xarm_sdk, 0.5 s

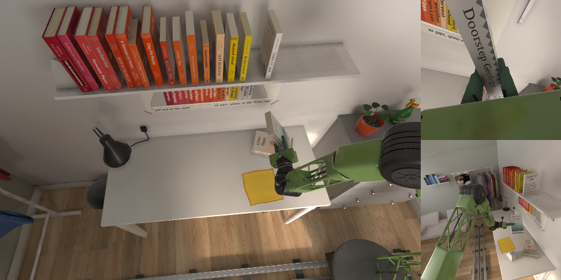R 909 -262 1147, 37 -93 -9, -74 -35 58, 27. Base. Camera 989 369 2093, 20 -46 -87, -93 -37 -2
arm.set_servo_cartesian([909.0, -261.7, 1147.2, 98.9, -54.4, 14.4])
arm.set_gripper_position(222)
base.move(0.0, 0.0, 0.0)

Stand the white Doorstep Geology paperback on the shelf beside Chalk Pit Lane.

arm.set_servo_cartesian([917.2, -241.6, 1267.1, 98.8, -71.7, 16.0])
arm.set_gripper_position(140)
base.move(0.1, 0.0, 0.0)
